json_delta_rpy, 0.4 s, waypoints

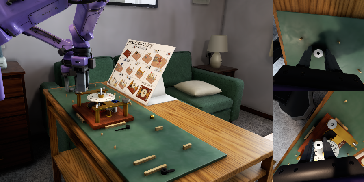R 403 13 921, 0 0 -100, 65 76 0, 27. L 453 337 820, 0 0 -100, 100 -9 0, 40. Base. Camera 109 -820 1179, 52 80 -30, 84 -54 3

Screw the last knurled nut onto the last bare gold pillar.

{"right": {"position": {"x": 0.1, "y": -93.4, "z": -2.1}, "rotation": {"roll": -0.3, "pitch": 0.1, "yaw": 45.2}, "grip": 0.00}, "left": {"position": {"x": -0.1, "y": 0.0, "z": 0.1}}}
